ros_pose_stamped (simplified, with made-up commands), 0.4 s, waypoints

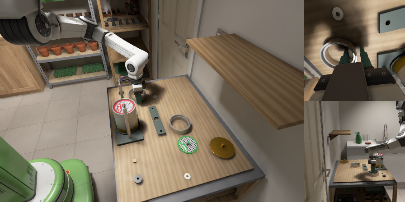R 680 29 34, 0 0 -100, -23 -97 0, 35. Base. Camera 467 -651 658, 30 68 -67, 91 -42 -2
pose: {position: {x: 0.6801, y: 0.0287, z: 0.0343}, orientation: {x: -0.994, y: 0.113, z: 0.002, w: 0.001}}
gripper: {position: 0.0352}
base: {forward: 0.0000, left: 0.0000, turn_left: 0.000}

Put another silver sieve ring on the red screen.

gripper: {position: 0.0002}
